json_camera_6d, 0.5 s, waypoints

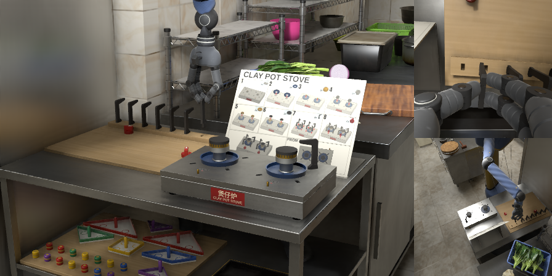R -8 -139 2169, -2 95 32, -86 -18 48, 3, tips 0 -14 176, 15 12 178, -15 11 178. Base. Camera 1450, -2 -96 -29
{"arm": {"position": [-0.008, -0.139, 2.169], "rotation": [-0.511, 0.262, -0.819, -0.859, -0.181, 0.478], "gripper": 0.003, "thumb": [0.000, -0.014, 0.176], "index": [0.015, 0.012, 0.178], "middle": [-0.015, 0.011, 0.178]}, "base": [0.000, 0.000, 0.000]}

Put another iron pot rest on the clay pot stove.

{"arm": {"position": [0.042, -0.113, 1.977], "rotation": [-0.303, 0.282, -0.910, -0.953, -0.123, 0.279], "gripper": 0.000, "thumb": [0.000, 0.000, 0.170], "index": [0.015, 0.003, 0.173], "middle": [-0.015, 0.000, 0.173]}, "base": [0.000, 0.000, 0.001]}
